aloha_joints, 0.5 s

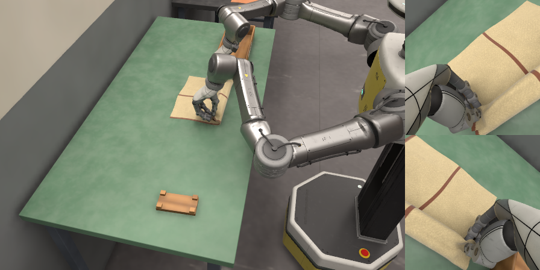R joints 85 44 -67 78 -102 85 -129, 667 -84 33, -33 0 -94, 94 0 -33, 0, tips 18 47 132, 25 62 135, 6 61 133, -11 58 131. L joints 69 46 -51 104 68 -98 64, 668 152 33, -34 0 -94, -94 1 34, 0, tips 18 -47 132, 25 -60 135, 6 -58 133, -11 -56 131. Torso joints 592. Base. Camera 455 1094 894, 18 -68 -71, -97 -25 0
[1.206, 0.805, -0.882, 1.810, 1.187, -1.715, 1.117, 0.00, 0.018, -0.047, 0.132, 0.025, -0.060, 0.135, 0.006, -0.058, 0.133, -0.011, -0.056, 0.131, 1.483, 0.768, -1.166, 1.369, -1.776, 1.480, -2.246, 0.00, 0.018, 0.047, 0.132, 0.025, 0.062, 0.135, 0.006, 0.061, 0.133, -0.011, 0.058, 0.131, 0.592, 0.000, 0.000, 0.000]

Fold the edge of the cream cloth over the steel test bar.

[1.195, 0.799, -0.901, 1.795, 1.172, -1.694, 1.111, 0.10, 0.016, -0.035, 0.134, 0.025, -0.067, 0.135, 0.006, -0.068, 0.135, -0.011, -0.065, 0.131, 1.466, 0.757, -1.173, 1.353, -1.785, 1.463, -2.253, 0.11, 0.016, 0.035, 0.134, 0.025, 0.068, 0.135, 0.007, 0.068, 0.135, -0.011, 0.068, 0.131, 0.592, 0.000, 0.000, 0.000]
